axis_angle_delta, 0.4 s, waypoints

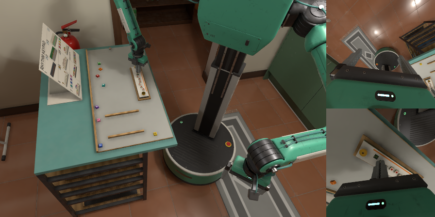R 116 -501 62, 0 0 -100, 1 100 0, 2. L 629 245 303, 0 1 -100, 0 -100 -1, 110. Base. Camera 1039 115 1063, -57 -26 -78, -48 87 6

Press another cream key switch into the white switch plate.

right position: 0.0 -0.1 -0.2; rotation: 0.51 0.86 -0.05 1.0; gripper: 0.0
left position: 0.0 0.0 0.0
base: 0.0 0.0 0.0
